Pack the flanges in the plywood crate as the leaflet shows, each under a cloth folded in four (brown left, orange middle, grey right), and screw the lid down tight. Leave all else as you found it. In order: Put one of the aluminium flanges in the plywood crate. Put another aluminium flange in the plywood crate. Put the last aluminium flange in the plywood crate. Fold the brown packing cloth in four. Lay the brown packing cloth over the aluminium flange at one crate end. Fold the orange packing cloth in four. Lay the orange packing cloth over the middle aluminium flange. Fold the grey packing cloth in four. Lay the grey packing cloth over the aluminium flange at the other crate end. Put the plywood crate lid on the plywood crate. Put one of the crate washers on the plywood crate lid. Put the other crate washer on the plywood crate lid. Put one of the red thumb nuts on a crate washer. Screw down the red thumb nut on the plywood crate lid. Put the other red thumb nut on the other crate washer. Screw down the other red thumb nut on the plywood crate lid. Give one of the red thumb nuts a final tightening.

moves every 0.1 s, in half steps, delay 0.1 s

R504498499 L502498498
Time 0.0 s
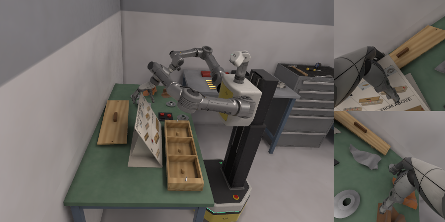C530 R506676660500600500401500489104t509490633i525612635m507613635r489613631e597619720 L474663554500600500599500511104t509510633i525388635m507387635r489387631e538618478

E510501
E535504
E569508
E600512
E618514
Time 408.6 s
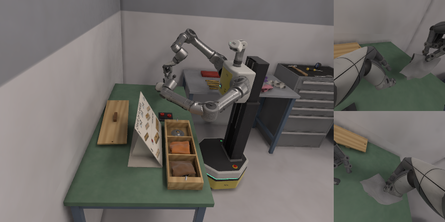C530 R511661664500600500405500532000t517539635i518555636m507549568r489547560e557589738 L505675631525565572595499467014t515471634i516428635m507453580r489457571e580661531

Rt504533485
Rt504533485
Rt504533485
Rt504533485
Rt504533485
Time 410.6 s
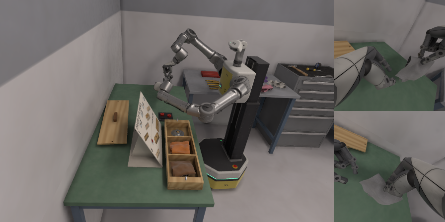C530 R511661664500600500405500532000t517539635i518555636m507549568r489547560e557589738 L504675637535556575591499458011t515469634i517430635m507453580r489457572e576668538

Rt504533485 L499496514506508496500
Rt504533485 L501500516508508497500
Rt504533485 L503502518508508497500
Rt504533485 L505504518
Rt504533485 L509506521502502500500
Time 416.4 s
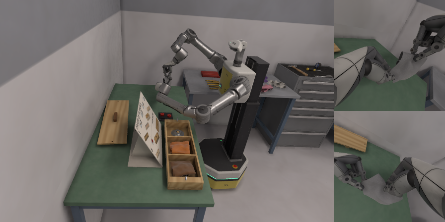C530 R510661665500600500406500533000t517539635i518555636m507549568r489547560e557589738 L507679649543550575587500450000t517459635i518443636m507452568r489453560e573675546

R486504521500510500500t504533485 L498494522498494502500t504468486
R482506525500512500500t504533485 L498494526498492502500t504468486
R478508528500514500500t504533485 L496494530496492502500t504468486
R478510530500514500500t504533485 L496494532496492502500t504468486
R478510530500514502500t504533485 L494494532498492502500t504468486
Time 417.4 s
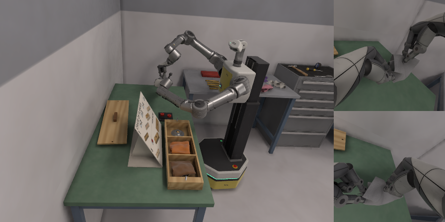C530 R499667679500600500416500554000t517539635i518555636m507549568r489547560e555594742 L502678663532555577593500462000t517459635i518443636m507452568r489453560e567668552

R482520527500512502500t504533485 L490504521496492502500t504468486
R482522527500512500500t504533485 L495504516496494502500t504468486
R482520525500512500500t504533485 L499508510498496502500t504468486e494488506
R482520525500512500500t504533485e492512495 L504512500498496502500t504468486e500498498
R484520523500512502500t504533485 L511514493t504468486e506512494
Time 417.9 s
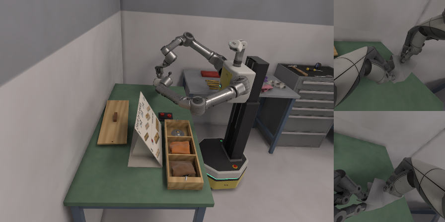C530 R493673686500600500422500563000t517539635i518555636m507549568r489547560e553598743 L500680667527557577594499467000t517459635i518443636m507452568r489453560e565665553

R489520515500512502500t504533485 L515518487t504468486e511516489
R495522510502510500500t504533485 L517518483t504468485
R504524500502506500500t504533485 L521520482t504468485
R513524491t504533485 L521520482t504468485
R519522485t504533485 L521520482t504468486
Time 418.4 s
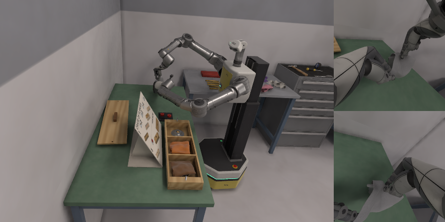C530 R491679688500600500428500569000t517539635i518555636m507549568r489547560e551600742 L504686664526558577595500468000t517458635i518442636m507452568r489453560e568668548

R521522482t504533485 L521520482t504468486
R524524480t504533485 L521520482t504468486
R524524480t504533485 L519518481t504468486
R524524480t504533485 L522518480t504468486
R524524480t504533485 L522516480t504468486
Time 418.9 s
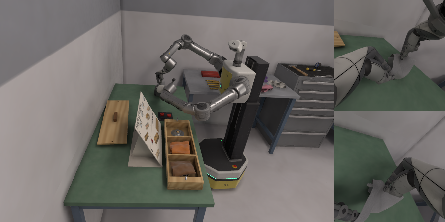C530 R497686683500600501428500569000t517539635i518555636m507549568r489547560e549603738 L508691659526558577595500468000t517458635i518442636m507452568r489453560e573671543

R524524478t504533485 L522516480t504468486
R524524478t504533485 L523514482t504468486
R526522478t504533485 L523514482t504469486
R526522478t504533485 L523512482t504469486
R526520478t504533485 L524512480t504469486
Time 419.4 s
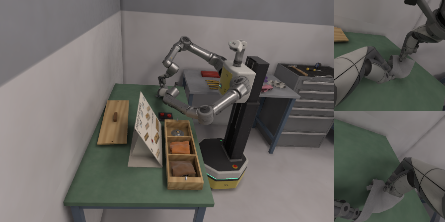C530 R503693677500600501428499569000t517539635i518555636m507549568r489547560e546605732 L514696654526558577595500468000t517458635i518442636m507452568r489453560e578674538

R528520478t504533485 L524514480t504469486
R528520478t504533485 L523512482t504469486
R526522478t504533485 L523512482t504469486
R526522478t504533485 L522512480t504469486
R526520478t504533485 L521512482t504469486
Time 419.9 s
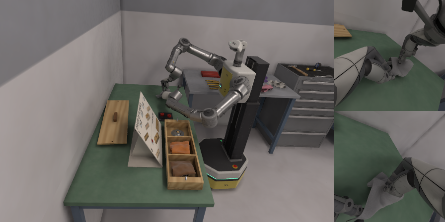C530 R509699671500600501428499569000t517539635i518555636m507549568r489547560e544608726 L519700648526558577595500468000t517458635i518442636m507452568r489453560e585676533

R523518482t504533485 L521510485t504469486
R519514485t504533485 L517508487t504469486
R515510489t504533485 L513506491t504469486
R511506493t504533485 L510504495t504469486
Rt504533485 Lt504469486
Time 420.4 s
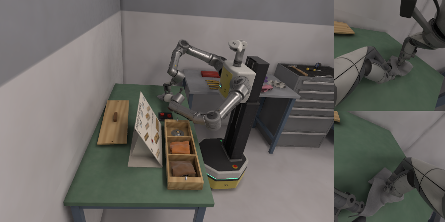C530 R514703666500600501428499569000t517539635i518555636m507549568r489547560e543611722 L523702644526558577595500468000t517458635i518442636m507452568r489453560e589678530

Rt504533485 Lt504469486
Rt504533485 Lt504469486
Rt504533485 Lt504469486
Rt504533485 Lt504469486
Rt504533485 Lt504469486
Rt504533485 Lt504469486
Rt504533485 Lt504469486
Rt504533485 Lt504469486
Rt504533485 Lt504469486
Rt504533485 Lt504469486
Rt504533485 Lt504469486
Rt504533485 Lt504469486
Rt504533485 Lt504469486
Rt504533485 Lt504469486
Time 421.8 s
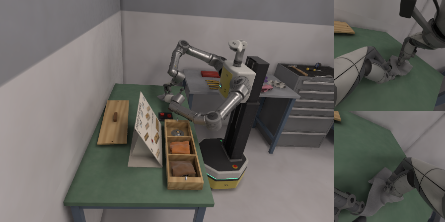C530 R514703666500600501428500569000t517539635i518555636m507549568r489547560e543611722 L524703644526558577595500468000t517458635i518442636m507452568r489453560e589678529

Rt504533485 Lt504469486
Rt504533485 Lt504469486
Rt504533485 Lt504469486
Rt504533485 Lt504469486
Rt504533485 Lt504469486
Rt504533485 Lt504469486
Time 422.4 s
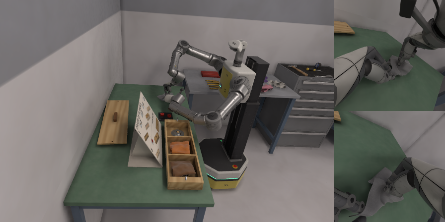C530 R514703666500600501428500569000t517539635i518555636m507549568r489547560e543611722 L524703644526558577595500468000t517458635i518442636m507452568r489453560e589678529

Rt504533485 Lt504469486
Rt504533485 Lt504469486
Rt504533485 Lt504469486
Rt504533485 Lt504469486
Rt504533485 Lt504469486
Rt504533485 Lt504469486
Rt504533485 Lt504469486
Rt504533485 Lt504469486
Rt504533485 Lt504469486
Rt504533485 Lt504469486
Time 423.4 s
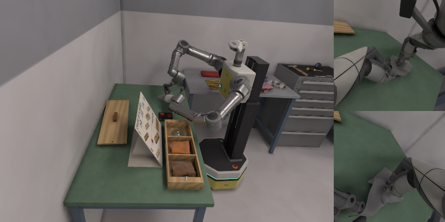C530 R514703666500600501428500569000t517539635i518555636m507549568r489547560e543611722 L524703644526558577595500468000t517458635i518442636m507452568r489453560e589678529

Rt504533485 Lt504469486
Rt504533485 Lt504469486
Rt504532486 Lt504469486
Rt502521492i503481491m500499503r500499503 Lt504469486
Rt500502498i500504499m500498508r500499505 Lt504469486
Rt498490500i497516500m500501509r500497509 Lt504469486
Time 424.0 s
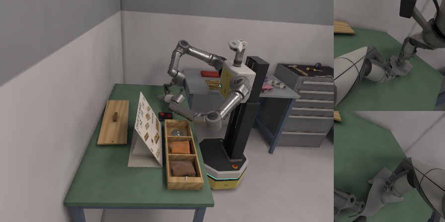C530 R514703666500600501428500569000t517540634i519557636m507547571r489546563e543611722 L524703644526558577595500468000t517458635i518442636m507452568r489453560e589678529

Rt498487500i497517499m500501508r500499506 Lt504469486
Rt498488501i497515500m500500502r500499505 Lt504469486
Rt499495500i499506500m500500502r500499503 Lt504469486
Rt500499500i500501500m500499501 Lt504469486
Rt500501500i500499500m500500502 Lt504469486
Lt504469486
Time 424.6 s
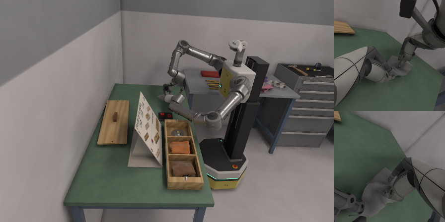C530 R514703666500600501428499569016t515528634i516574635m507547579r489543571e543611722 L524703644526558577595500468000t517458635i518442636m507452568r489453560e589678529

Ri500499500m500500501 Lt504469486
Lt504469486
Lt504469486
Lt504469486
Lt504469486
Lt504469486
Lt504469486
Lt504469486
Lt504469486
Lt504469486
Lt504469486
Lt504469486
Lt504469486
Lt504469486
Lt504469486
L502498500t504469486
R502492502 L502498498498500502500t504469486
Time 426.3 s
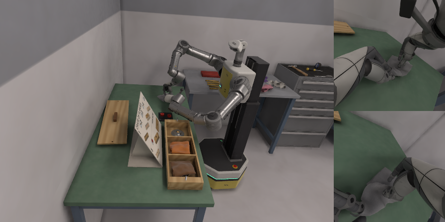C530 R514703666500600501428500569015t515528634i516573635m507547580r489543571e543611722 L524703644526558577595500468000t517458635i518442636m507452568r489453560e589678529

R502484502 L504496498496500502500t504469486
R502476500 L504494496494500502500t504469486
R502470502 L504494496492500503500t504469486
R500466504 L502494496490498503500t504469486
R500464506498498500500 L502494498488496503500t504469486
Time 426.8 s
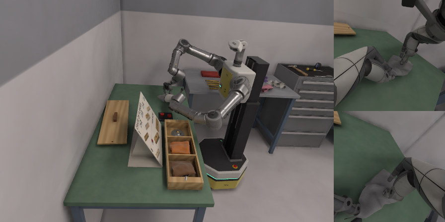C530 R514698666500600501428499569015t515528634i516573635m507547580r489543571e544607723 L524702642525562574595500468000t517458635i518442636m507452568r489453560e588673528

R495468508498492500500 L504494496488496503500t504469486e488456493
R493476512500486500500 L504494496488496503500t504469486
R491482513500484500500 L504494496488494503500t504469486
R489486515500482500500 L502494496488494503500t504469486
R487488517500482500500 L502492496488496503500t504469486
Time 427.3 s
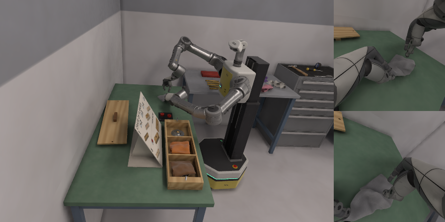C530 R512692668500600500421500562015t515528634i516573635m507547580r489543571e547603730 L524702641520570568596499473000t517458635i518442636m507452568r489453560e585662526

R487488517500482500500 L502494496486496503500t504469486
R489488515500482500500 L504494496486496503500t504469486
R489486515500484502500 L504494496488496503500t504469486
R489486515498484502500 L502494496488496503500t504469486
R489488517498482500500e510494529 L504494496486496503500t504469486
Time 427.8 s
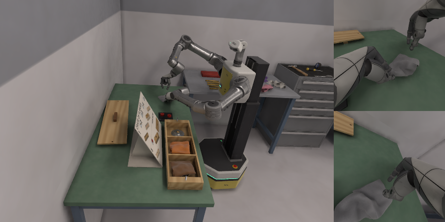C530 R508689672500600500412500548015t515528634i516573635m507547580r489543571e549602738 L524701639515578561597499477000t517458635i518442636m507452568r489453560e584655527

R487488517500482500500 L504494498486494503500t504469486
R487488515500482500500 L502494498488494503500t504469486
R489490511498482500500 L504496496488496503500t504469486
R491492511498484500500 L502494496488496503500t504469486
R493494510500484500500 L502494496488496503500t504469486
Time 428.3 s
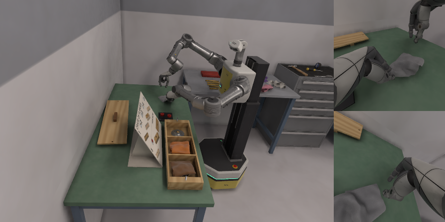C530 R505686676500600500405500532015t515528634i516573635m507547580r489543571e552601745 L524700637510585552598500482000t517458635i518442636m507452568r489453560e582650528

R493498508500482502500 L504494496486496503500t504469486
R494500506500482502500 L504494496486494501500t504469486
R493500508500482500500 L502496496488494501500t504469486
R496500506498482500500 L502496496488494501500t504469486
R496498506498484500500 L502494496488494501500t504469486
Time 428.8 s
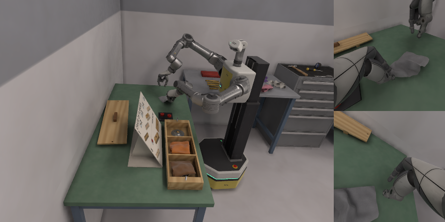C530 R502686677500600500401500516015t515528634i516573635m507547580r489543571e554602751 L524700635506590543599500487000t517458635i518442636m507452568r489453560e579646530

R494498506500484500500 L502494496488494499500t504469486
R494498506500482500500 L504494494488494499500t504469486
R494500506500482502500 L504496494488494501500t504469486
R494500506498482502500 L502496496486494501500t504469486
R496500504498482500500 L502496496486494501500t504469486
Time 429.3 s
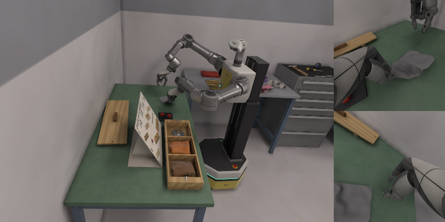C530 R500686679500600500400500500015t515528634i516573635m507547580r489543571e556604756 L525699633503594533600499493000t517458635i518442636m507452568r489453560e576642533

R494498506500484500500 L502496496488494501500t504469486
R494498506500484500500 L502494494488494501500t504469486
R494498504500482500500 L502494494488494499500t504469486
R494500506500482500500 L502496494488494499500t504469486
R496500506498482500500 L502496496488494501500t504469486
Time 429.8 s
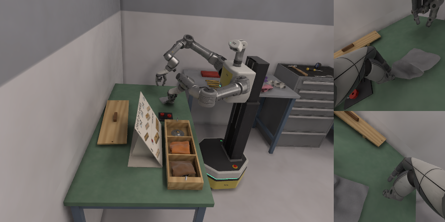C530 R498686680500600500401500483015t515529634i516573635m507547580r489543571e557606760 L525698632502597522600499498000t517458635i518442636m507452568r489453560e573638537

R496500506498482500500 L504496496486494501500t504468486
R494498506500484500500 L504496494486492501500t504468486
R494500506500484500500 L502496494488492499500t504469486
R496500504498482500500 L502496494488494499500t504469486
R494500504498482502500 L502496494488494501500t504469486
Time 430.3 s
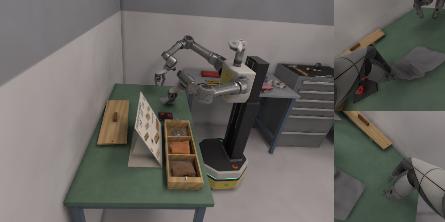C530 R496687681501600500405501467015t515528634i516573635m507547580r489543571e558609764 L525698630501599511600499505000t517458635i518442636m507452568r489453560e570635541

R494498504500484502500 L502496496488494501500t504468486
R496498504500486500500 L502496496490496499500t504468486
R496498504500488500500e500508504 L502496496492496499500t504468486
R498498502500490500500 L502498496492496499500t504469486
R500498500 Lt504469486
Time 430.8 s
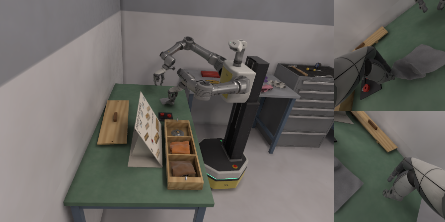C530 R494687683500600500411500455015t515528634i516573635m507547580r489543571e559611766 L525697628500600502600500510000t517458635i518442636m507452568r489453560e567633545

R502498500498498500500 Lt504468486
Lt504468486
Lt504468486
Lt504469486
Lt504468486
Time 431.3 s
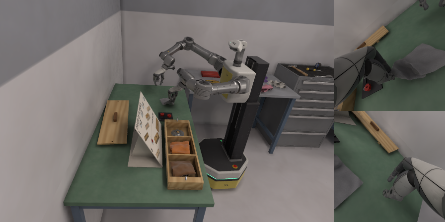C530 R494687683500600499412500453015t515528634i516573635m507547580r489543571e559611766 L525697628500600501599500510000t517458635i518442636m507452568r489453560e567633546

Lt504468486
Lt504468486
Lt504468486
L502498496t504468486
R502498496 Lt504468485
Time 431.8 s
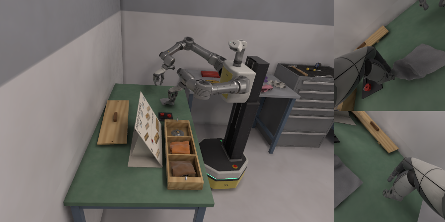C530 R494687683500600499412500453015t515529634i516573635m507547580r489543571e559611766 L525697628500600501599500510000t517458635i518442636m507452568r489453560e567633545

Lt504468485
R502498498 Lt504468485
Lt504468485
Lt504468486
Lt504468486
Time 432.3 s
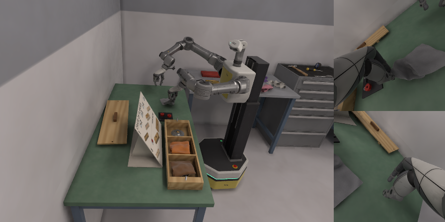C530 R494687682500600499412500453015t515528634i516573635m507547580r489543571e559611766 L525697628500600501599500510000t517458635i518442636m507452568r489453560e567633545

Lt504468486
Lt504468485
Lt504468485
Lt504468485
Lt504468486
Lt504468485
Lt504468485
Lt504468485
Lt504468486
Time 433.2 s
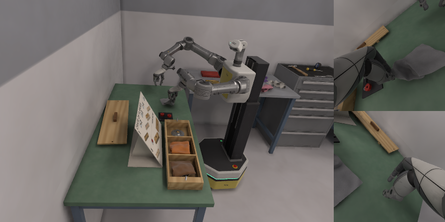C530 R494687682501600499412500453015t515528634i516573635m507547580r489543571e559611766 L525697628500600501599500510000t517458635i518442636m507452568r489453560e567633545

Lt504468486
Lt504468486
Lt504468486
Lt504468485
Lt504468486
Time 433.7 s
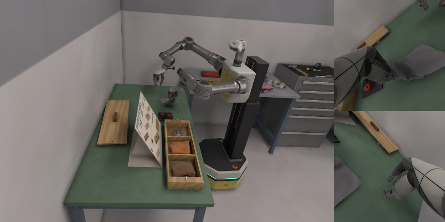C530 R494687682501600499412500453015t515528634i516573635m507547580r489543571e559611766 L525697628500600501599500510000t517458635i518442636m507452568r489453560e567633545

Lt504468486
Lt504468486
Lt504468486
Lt504468486
Lt504468486
Lt504468486
Lt504468486
Lt504468486
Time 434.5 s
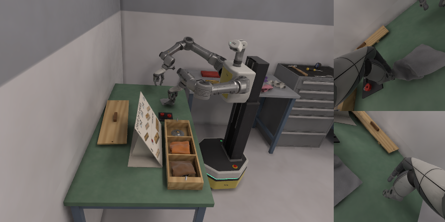C530 R494687682500600499412500453015t515528634i516573635m507547580r489543571e559611766 L525697628500600501599500510000t517458635i518442636m507452568r489453560e567633545

Lt504468486
Lt504468486
Lt504468486
Lt504468486
R504500498t500497500i500502500 Lt504468486
R506502494 L502498498500502502500t504468486
R509506489 L502498498500506502500t504469486
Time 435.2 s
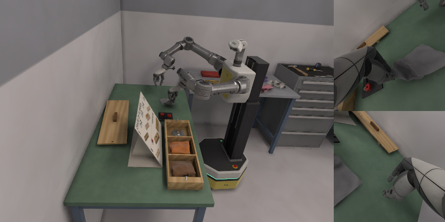C530 R494687682500600499412500453017t515527634i516574635m507547580r489543571e559611766 L525697628500600501599500510000t517458635i518442636m507452568r489453560e567632545

R511510485502502500500 L504500498500510500500t504469486
R513514481502504502500 L504500498500512500500t504469486
R518516475500506502500 L502498498500514500500t504468486
R520520471500506500500 L502498498500514500500t504469486
R520520471502506500500 L502498498500516500500t504469486
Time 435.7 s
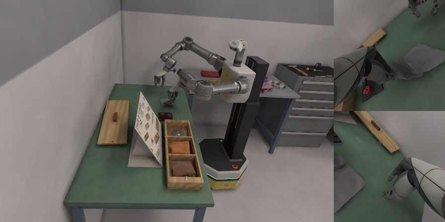C530 R497691677500600499410500456019t514526634i516575635m507547580r489543571e556611762 L525697627500600500600500500000t517458635i518442636m507452568r489453560e569632542

R520520471 L502498500500516500500t504469486
R520520471500504500500 L502498498500516500500t504469486
R520522471500506500500e482502467 L502498498500516500500t504469486
R518522473500506500500 L502498500502516500500t504469486
R520522473500506500500 L502498500502516500500t504469486e509498489
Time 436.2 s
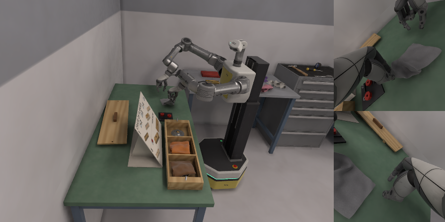C530 R502698670500600500408500461019t514526634i516575635m507547580r489543571e552612754 L525697627500600500599500485000t517458635i518442636m507452568r489453560e572633539

R522524476502506500500 L502498498500516502500t504469486
R520524477500506502500 L502498500500516502500t504469486
R517522483500506502500 L504500500500514500500t504469486
R515516487500504500500 L502498500500510500500t504469486
R511512491 L502498500500508500500t504469486
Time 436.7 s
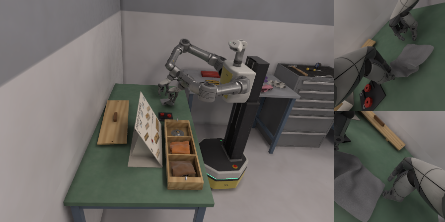C530 R506704664500600500406500466019t514526634i516575635m507547580r489543571e548614748 L525698627500600500596500471000t517458635i518442636m507452568r489453560e574632537

R508508495500502500500 Lt504469486
L502498500500502500500t504469486
L502498500t504469486
R502498500 Lt504469486
Lt504469486
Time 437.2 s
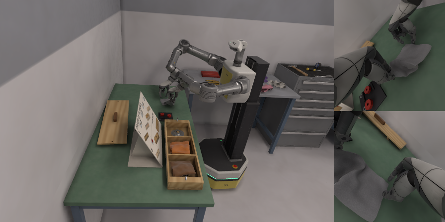C530 R507706663500600500406500467019t514526634i516575635m507547580r489543571e548615747 L525698627499600499595500468000t517458635i518442636m507452568r489453560e574632536

Lt504469486
Lt504469486
Lt504469486
Lt504469486
R502502500 Lt504469486
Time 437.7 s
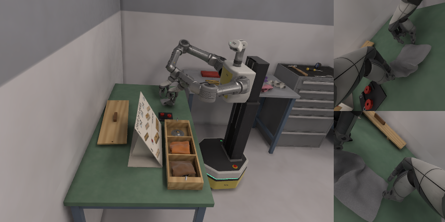C530 R507706663500600500406500467019t514526634i516575635m507547580r489543571e548615747 L525698627500600500595500468000t517458635i518442636m507452568r489453560e574632536

R504510500 Lt504469486
R504516500500502500500 Lt504469486
R504518498 Lt504469486
R504514498 Lt504469486
Lt504469486
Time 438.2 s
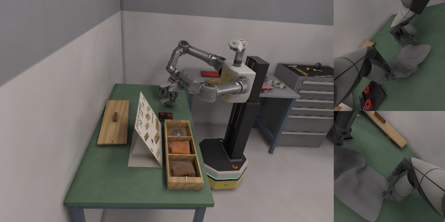C530 R508709662500600500405500468019t514526634i516575635m507547580r489543571e547617746 L525698627500600500595500468000t517458635i518442636m507452568r489453560e574632536

Lt504469486
Lt504469486
Lt504469486
Lt504469486
Lt504469486
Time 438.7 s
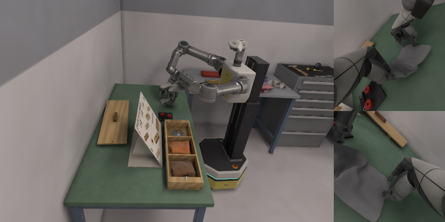C530 R508710662500600500405500468019t514526634i516575635m507547580r489543571e547617746 L525697627499600500595500468000t517458635i518442636m507452568r489453560e574632536

R500498502 Lt504469486
Lt504469486
Lt504469486
Lt504469486
Lt504469486
Lt504469486
Lt504469486
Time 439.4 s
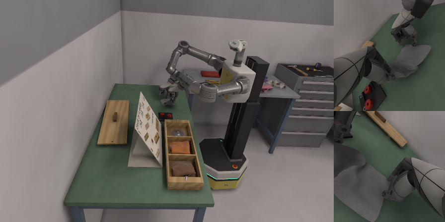C530 R507710663500600500405500468019t514526634i516575635m507547580r489543571e547617746 L525698627500600500595500468000t517458635i518442636m507452568r489453560e574632536

Lt504469486
Lt504469486
Lt504469486
R502500500 Lt504469486
R502502500 Lt504469486
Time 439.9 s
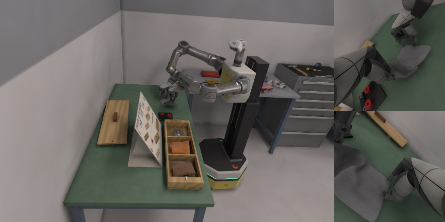C530 R507710663500600500405500468019t514526634i516575635m507547580r489543571e547617746 L525697627500600500595500468000t517458635i518442636m507452568r489453560e574632536

R502504500 Lt504469486
R502506500 Lt504469486
R504506500 Lt504469486
R504506500 Lt504469486
R502504500 Lt504469486
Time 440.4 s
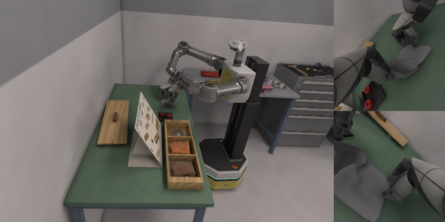C530 R508712663500600500405500467019t514526634i516575635m507547580r489543571e546618746 L525698627500600500595500468000t517458635i518442636m507452568r489453560e574632536

R502504502 Lt504469486
Lt504469486
Ri500501500 Lt504469486
R502502500 Lt504469486
Lt504469486
Lt504469486
Lt504469486
Lt504469486
Lt504469486
Ri499501501 Lt504469486
R502504500 Lt504469486
Lt504469486
R502506502 Lt504469486
Ri500501500 Lt504469486
R502506502500500500500 Lt504469486
Lt504469486
Ri500502500 Lt504469486
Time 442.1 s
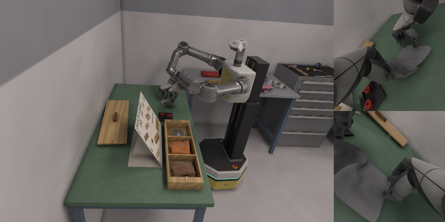C530 R508712663500600500405500467019t515526634i516575635m507547580r489543571e546619746 L525697627499600500595500468000t517458635i518442636m507452568r489453560e574632536

Lt504469486
Lt504469486
Lt504469486
Lt504469486
Lt504469486
Rt500502500i500499500 Lt504469486
Rt501505500i500496500 Lt504469486
Lt504469486
Rt501505500i500495500 Lt504469486
Rt501505500i500495500 Lt504469486
Ri500495500 Lt504469486
Rt501505500i501495500 Lt504469486
